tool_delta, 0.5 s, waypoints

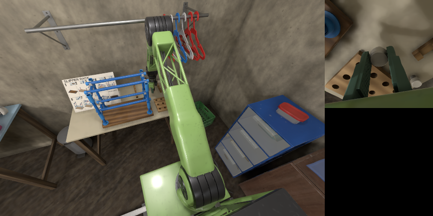R -93 823 940, 0 100 0, 20 0 98, 28. Base. Camera 890, 0 75 66, 100 0 0

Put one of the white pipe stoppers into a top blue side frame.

R499489311500500500472
